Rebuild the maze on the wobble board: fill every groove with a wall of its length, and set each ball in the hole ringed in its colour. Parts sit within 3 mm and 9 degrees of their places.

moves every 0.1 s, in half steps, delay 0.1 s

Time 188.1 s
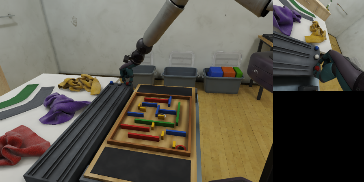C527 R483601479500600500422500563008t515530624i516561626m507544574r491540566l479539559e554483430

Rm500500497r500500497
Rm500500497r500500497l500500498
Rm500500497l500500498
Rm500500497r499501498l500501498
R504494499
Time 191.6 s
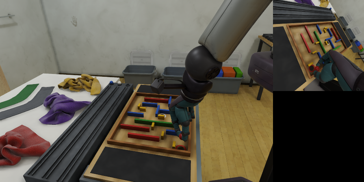C527 R528591356508595471476530592008t515530624i516560626m507544567r490542559l478540554e571455330

hold
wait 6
R501498506
hold
hold
hold
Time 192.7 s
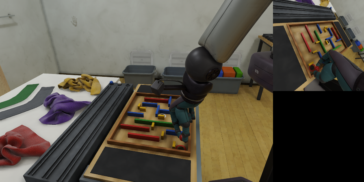C527 R528591356508595470476531592008t515530624i516560626m507544567r490542559l478540554e571455330

hold
R497516504
R495530503498500500500
R493536503
R497528504t502506499
R500518502
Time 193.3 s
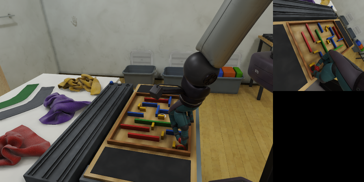C527 R528595356508595470476531592008t515530624i516560626m507544567r490542559l478540554e567458329

R502510502
R502504502
hold
hold
Rt500504499i500495499
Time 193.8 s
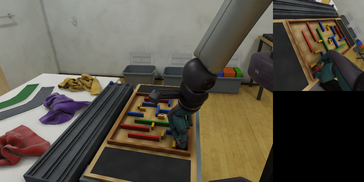C527 R527597356508595470476531592008t516530624i516560626m507544567r490542559l478540554e565460329

R502496502t500501500i500498500
Rt500499500i500501500
R502492502t500497500i500503500
R502482502t500495500i500505500
R499470504t500491500i500511499m500500502r500500502l500500502
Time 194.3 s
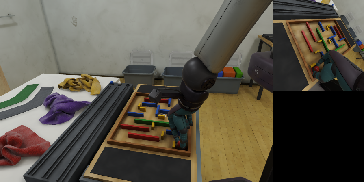C527 R527597356508595470476531592011t516527624i516563626m507544567r490542559l478540554e565459329

R493462521502498502500t499496500i499508499r500500503l500500503
R484460542502494502500m500500502r500500503l500500503
R469464574504488503500m500500505
R457470601506484503500m499500505r500500502l500500502
R449476618508482503500m499500502r500500502
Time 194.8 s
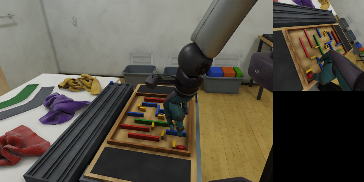C527 R524589364508595471472530591021t515522624i515572625m507544571r490542563l478540557e568454334

R446482624507482505500m500500502r500500502l501500501
R446486624505482505500l501500501
R448490624505482505500r500499501
R448492624505482505500l500499501
R448494624507482505500r500499501
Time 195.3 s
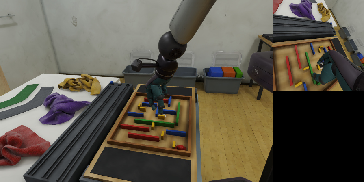C527 R512586390509597477459525588021t515522624i515572625m507543574r490541565l479540559e558453350

R448496626507484505500
R448498624505484505500
R448500624505484505500
R448500624505484505500
R448502624507484505500
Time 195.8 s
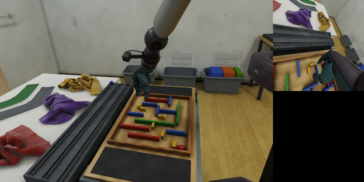C527 R501586416509598482448520583021t515522624i515572625m507543574r490540566l478539560e551456370

R448504624507484505500
R448504624507484505500
R448506624507484507500
R448506624507484507500e503540618
R448510622507482507500
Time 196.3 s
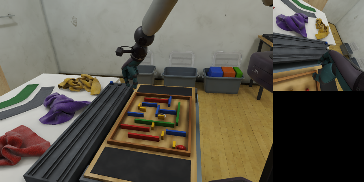C527 R489587442508599488438514577021t515522624i515572625m507543574r490540566l478539560e548462393

R448512622509482507500
R448514620509480509500
R448518620509480509500
R451522616509480509500
R457528603509482507500
